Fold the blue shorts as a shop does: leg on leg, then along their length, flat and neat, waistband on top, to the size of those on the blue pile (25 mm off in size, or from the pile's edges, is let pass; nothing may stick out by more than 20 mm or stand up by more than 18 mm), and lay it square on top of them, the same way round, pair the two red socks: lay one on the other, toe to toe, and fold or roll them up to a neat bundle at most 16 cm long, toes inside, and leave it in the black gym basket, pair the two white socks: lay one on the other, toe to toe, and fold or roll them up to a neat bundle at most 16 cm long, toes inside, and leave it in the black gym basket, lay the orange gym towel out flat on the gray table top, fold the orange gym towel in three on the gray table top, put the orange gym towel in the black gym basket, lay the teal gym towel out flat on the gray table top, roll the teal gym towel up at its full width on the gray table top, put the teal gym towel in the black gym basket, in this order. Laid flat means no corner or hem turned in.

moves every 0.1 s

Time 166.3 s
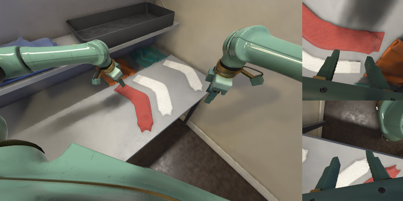C555 R559593315500600500459500409050e611540264 L456610353513596523423495564049e388546302 E517554

R510495499 L501497495499501501500
hold
hold
hold
hold
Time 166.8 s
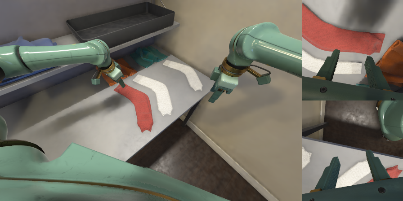C555 R562592315500600500458500409050e612539263 L456609352513597522424495564049e388545302 E517554

L510502495499502501503
L519505491497505503500
L524508488496507504500
L527510487495508504500
L527514486494509504500e526503518
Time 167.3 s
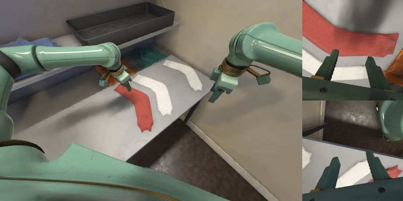C555 R562592315500600500458500409050e612539263 L466613347509598516431495572052e396547309 E517554

L527517486494510504503
L525519487494511505500
L522522487494511505500
L518523489494510505500
L514523492495509504500
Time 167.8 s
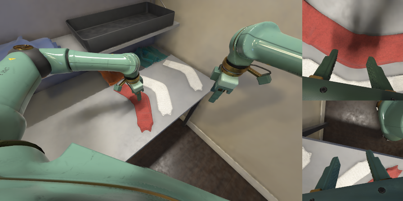C555 R562592315500600500458500409050e612539263 L479624341502600503447499585055e411551316 E517554

L510524494497505502500
L508524496
L505523497
L503519498
L501511499
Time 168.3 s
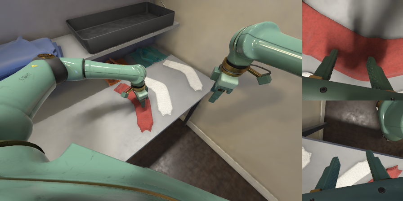C555 R562592315500600500458500409050e612539263 L483637339500600500450500587055e418559317 E517554

hold
hold
hold
L500501500
L500504500
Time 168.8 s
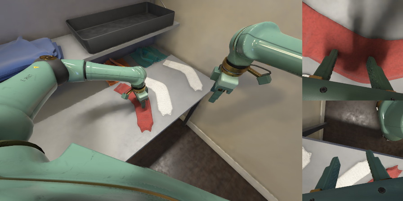C555 R562592315500600500458500409050e612539263 L483638339500600500450500587055e418559317 E517554

L500506499
L500507499
L500506499
L500504499
hold
L500503499
L500503499500500500495
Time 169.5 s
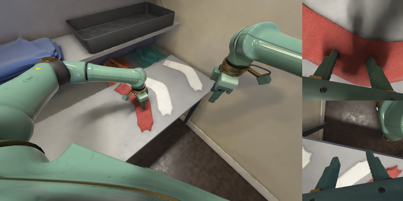C555 R562592315500600500458500409050e612539263 L483640339500600500450500587055e419561317 E517554

L500502499
hold
hold
L499502499499500500495
hold
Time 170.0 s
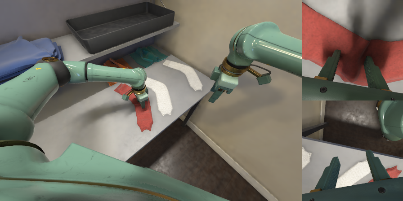C555 R562592315500600500458500409050e612539263 L483640339500600500450500587046e419561317 E517554

L500503499
L500502499500500500500
L499502499500500500495
hold
hold
L500503499
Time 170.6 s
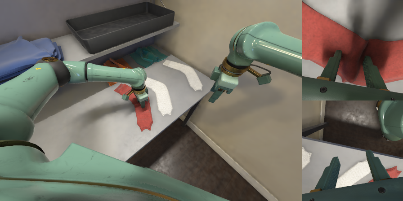C555 R562592315500600500458500409050e612539263 L483640339500600500450500587041e418561317 E517554

L500503499500500500495
hold
L499502499
hold
L499503499499500500494
hold
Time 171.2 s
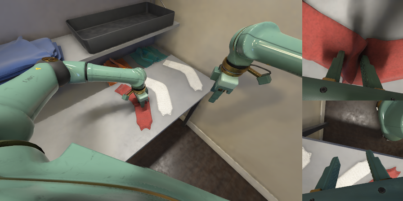C555 R562592315500600500458500409050e612539263 L483640339500600500450500587031e418561317 E517554

L500502499
hold
L499503499500500500496
hold
L500502499
hold
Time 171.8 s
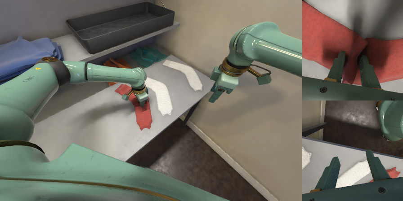C555 R562592315500600500458500409050e612539263 L483640339500600500450500587028e419561317 E517554

L499503499500500500494
hold
hold
L500502499
L500502498499500500495
hold
